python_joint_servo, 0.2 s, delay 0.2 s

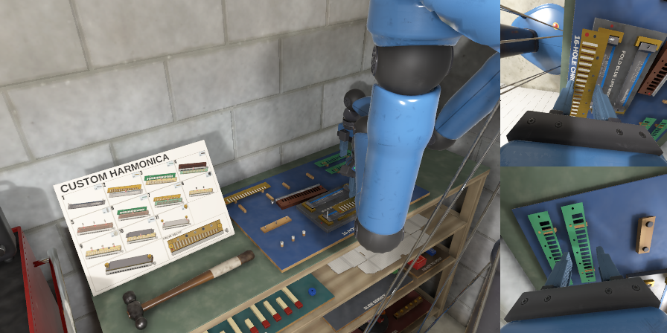R joints -1 23 75 0 -98 -89, 576 -207 60, 0 0 -100, -100 0 0, 47. L joints -41 -2 115 0 -112 -49, 331 -3 96, 1 0 -100, 100 -1 1, 37. Torso joints 780. Base. Camera -287 726 757, 74 -43 -51, -53 -85 -5
right.servo_j([-0.017, 0.399, 1.315, 0.002, -1.709, -1.554])
right.gripper.move(0.047)
left.servo_j([-0.719, -0.035, 2.005, -0.002, -1.963, -0.859])
left.gripper.move(0.037)
torso.move(0.780)
base.move(0.000, 0.000, 0.000)

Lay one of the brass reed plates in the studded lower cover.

right.servo_j([-0.017, 0.400, 1.314, 0.002, -1.709, -1.554])
left.servo_j([-0.663, 0.010, 1.914, -0.001, -1.917, -0.915])
left.gripper.move(0.033)
